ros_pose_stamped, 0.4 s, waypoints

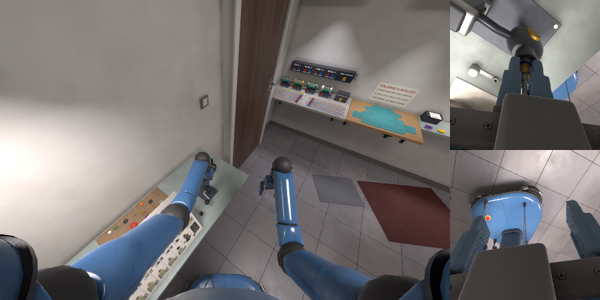R 503 -225 235, 0 0 -100, 0 -100 0, 94. L 616 126 142, 2 0 -100, -17 -99 0, 13. Base. Camera 103 1 963, 69 2 -72, 2 -100 0
right_pose: {position: {x: 0.5031, y: -0.2250, z: 0.2350}, orientation: {x: -1.000, y: 0.000, z: -0.002, w: 0.000}}
right_gripper: {position: 0.0940}
left_pose: {position: {x: 0.6157, y: 0.1260, z: 0.1419}, orientation: {x: -0.996, y: 0.084, z: -0.011, w: 0.001}}
left_gripper: {position: 0.0134}
base: {forward: 0.0000, left: 0.0000, turn_left: 0.000}

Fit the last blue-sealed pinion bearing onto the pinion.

right_pose: {position: {x: 0.5073, y: -0.2243, z: 0.2334}, orientation: {x: -1.000, y: 0.000, z: 0.000, w: 0.000}}
left_pose: {position: {x: 0.6108, y: 0.1267, z: 0.1141}, orientation: {x: -0.996, y: 0.084, z: 0.000, w: 0.000}}
base: {forward: 0.0000, left: 0.0001, turn_left: 0.000}
